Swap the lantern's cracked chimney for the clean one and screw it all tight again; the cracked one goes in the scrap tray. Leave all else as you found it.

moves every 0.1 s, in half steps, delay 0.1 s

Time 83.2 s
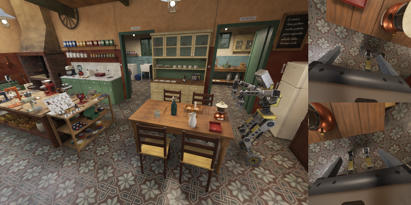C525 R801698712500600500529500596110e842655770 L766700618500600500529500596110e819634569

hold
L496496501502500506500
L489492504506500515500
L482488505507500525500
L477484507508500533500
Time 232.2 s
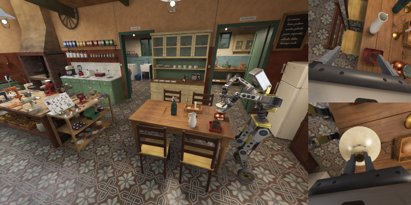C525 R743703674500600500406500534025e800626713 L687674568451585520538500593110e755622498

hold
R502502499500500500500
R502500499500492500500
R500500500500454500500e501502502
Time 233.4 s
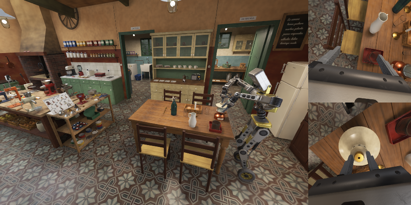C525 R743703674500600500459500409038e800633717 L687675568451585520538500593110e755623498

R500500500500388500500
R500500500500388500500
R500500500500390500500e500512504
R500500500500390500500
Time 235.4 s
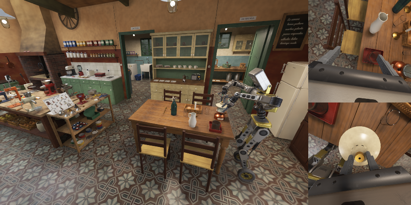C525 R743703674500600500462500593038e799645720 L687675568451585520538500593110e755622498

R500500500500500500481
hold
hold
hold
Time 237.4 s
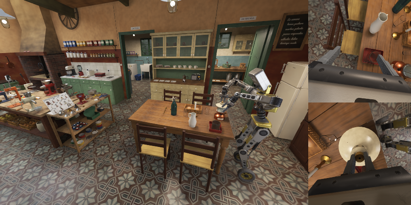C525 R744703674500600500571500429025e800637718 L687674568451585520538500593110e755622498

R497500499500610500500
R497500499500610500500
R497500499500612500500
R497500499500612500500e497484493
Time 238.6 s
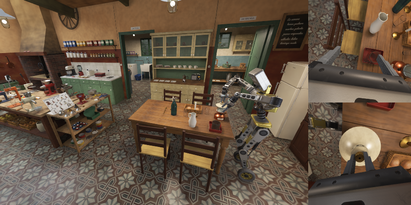C525 R743703674500600500401500515025e800626714 L687674568451585520538500593110e755622498

R498500501500522500500
hold
hold
R500500500500500500513
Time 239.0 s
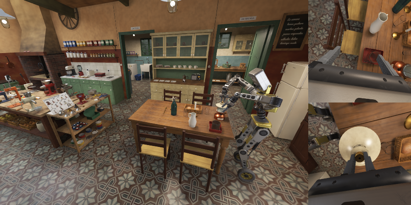C525 R743703674500600500406500534025e800626713 L687674568451585520538500593110e755622498

hold
hold
hold
R500500500500476500500
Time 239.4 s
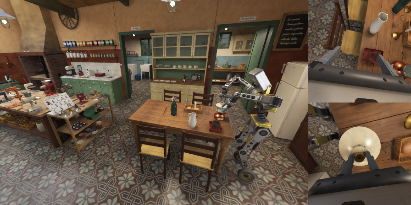C525 R743703674500600500406500534038e800626714 L687674568451585520538500593110e755622498

R500500500500434500500
R500500500500406500500
R500500500500398500500
R500500500500398500500e498512505
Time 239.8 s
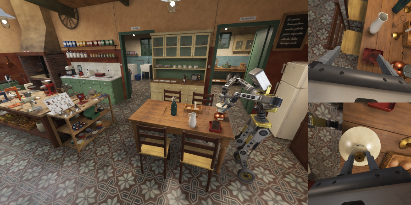C525 R743703674500600500404500473038e800630715 L687674568451585520538500593110e755622498

R500500500500398500500
R500500500500396500500
R500500500500396500500
R500500500500396500500e499510503
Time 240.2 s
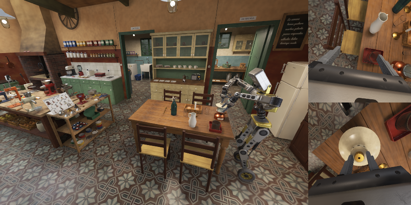C525 R743703674500600500450500413038e800633717 L687675568451585520538500593110e755622498

R500500500500396500500
R500500500500396500500
R500500500500396500500
R500500500500398500500e500510504
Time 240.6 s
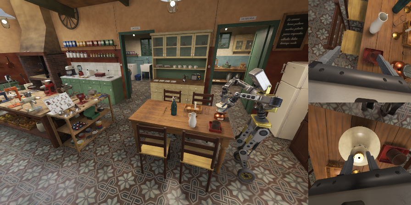C525 R743703674500600500526500403038e799636718 L687674568451585520538500593110e755622498

R500500500500398500500
R500500500500396500500
R500502500500396500500e501510504
R500500500500396500500
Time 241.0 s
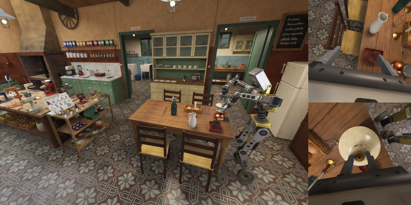C525 R743703674500600500586500449038e799638718 L687675568451585520538500593110e755622498

R500500500500396500500
R500500500499396498500e499508503
R500500500499396498500
R500500500500420500500
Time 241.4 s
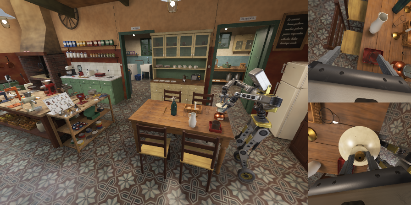C525 R743703674500600500597500525038e799640719 L687674568451585520538500593110e755622498

R500502500500462500500
R500500500
hold
R500500500500500500462
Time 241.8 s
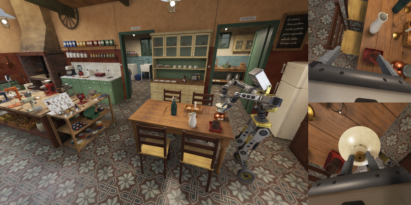C525 R743703674500600500591500541038e799641719 L687675568451585520538500593110e755622498

hold
hold
hold
R498500501500526500500
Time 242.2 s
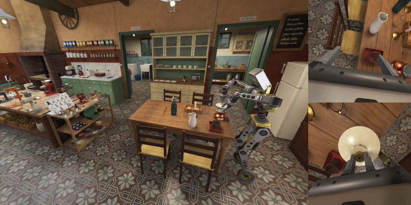C525 R744703674500600500591500542025e799641719 L687674568451585520538500593110e755622498

R498500501500568500500e501490497
R498500501500596500500
R498502501500606500500
R498502501500608500500
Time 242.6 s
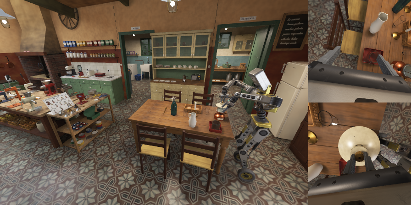C525 R743703674500600500598500480025e799639719 L687674568451585520538500593110e755623498

R500502500500608500500e500486496
R500504500501608502500
R500504500500606500500
R500504500500606500500
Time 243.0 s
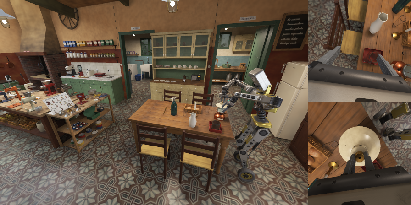C525 R743703674500600500553500415025e800637718 L687674568451585520538500593110e755622498

R500506500500608500500e500484494
R500506500500608500500
R500506500500606500500
R500506500500606500500
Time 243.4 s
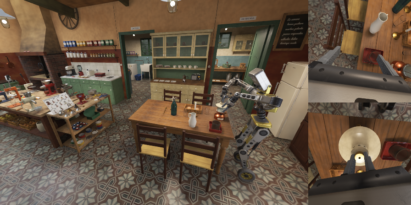C525 R743703674500600500475500403025e800634717 L687674568451585520538500593110e755622498

R499508498500608500500
R499508498500608500500e496484491
R499508498500606500500e496482491
R499510498500590500500e497488493
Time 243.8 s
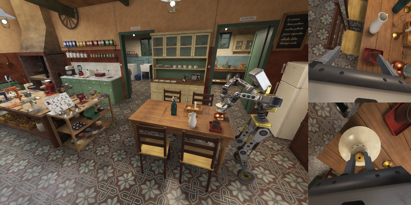C525 R743703674500600500413500451025e800630716 L687674568451585520538500593110e755622498

R499510498500564500500
R499508498500544500500
R499508498499538498500
R499508498499538498500
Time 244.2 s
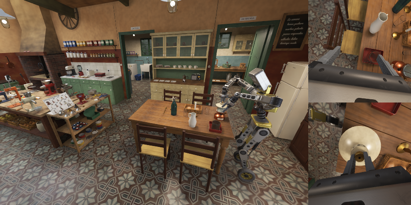C525 R743703674500600500401500488025e800629715 L687674568451585520538500593110e755623498

R499508498500538500500
R499508498500530500500
R499508498500516500500
hold
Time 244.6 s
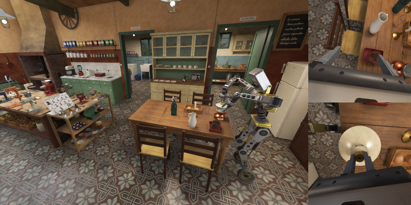C525 R743703674500600501400500508026e800628714 L687674568451585520538500593110e755623498

hold
R499504498
R499500498499502498525
hold
hold
